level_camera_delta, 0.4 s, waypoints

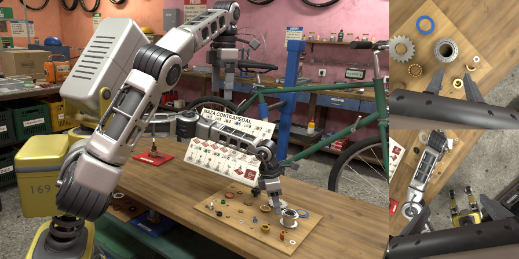R 81 164 877, 0 100 0, 21 0 -98, 110. L 299 566 932, 27 96 -4, -13 0 -99, 43. Base. Camera 661, 1 31 95, 100 -3 0

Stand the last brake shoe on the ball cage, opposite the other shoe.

R500500499 L501500500500500500500 B500500450
